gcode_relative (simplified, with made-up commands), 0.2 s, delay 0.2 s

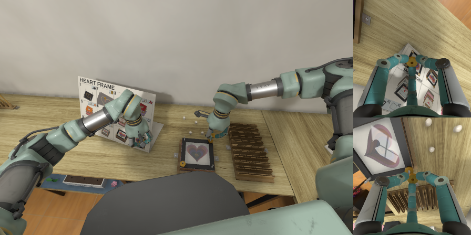R 436 -247 104, 0 0 -100, 52 -85 0, 18, tips 0 -17 146, 16 9 146, -15 8 147. L 458 83 105, 0 0 -100, -71 71 0, 19, tips 0 17 146, 15 -8 146, -15 -9 146. Base. Camera 103 -14 668, 63 -11 -77, -17 -98 0

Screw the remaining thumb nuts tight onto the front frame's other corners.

T1 G91 G1 X-15.3 Y5.1 Z3.4 A-0.1 B-0.1 C15.8 S3.7
T2 G91 G1 X2.3 Y-48.2 Z4.5 A0.0 B0.0 C0.0 S4.2
